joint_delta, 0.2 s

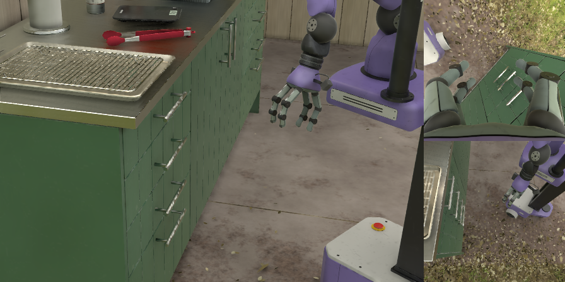R joints -47 35 49 132 -87 26 89, 75 438 811, 3 34 -94, 19 92 34, 83, tips 18 -53 147, 18 46 147, -18 46 147, -18 -46 147. Torso joints 468. Camera -850 1670 1495, 63 -64 -44, -70 -71 2

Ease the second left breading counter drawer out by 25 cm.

R520542464505252526723483t500508500i500489500m500489500r500511500
